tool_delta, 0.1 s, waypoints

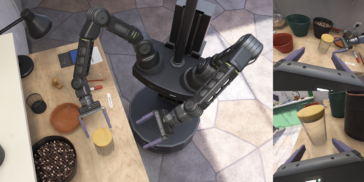R -181 1297 496, 36 56 -75, -90 0 -43, 110. L 40 1147 421, -78 58 -21, -26 1 97, 110. Camera 1365, 1 87 49, 100 -1 0

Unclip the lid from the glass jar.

R500500500499500500500 L535517538493498504500
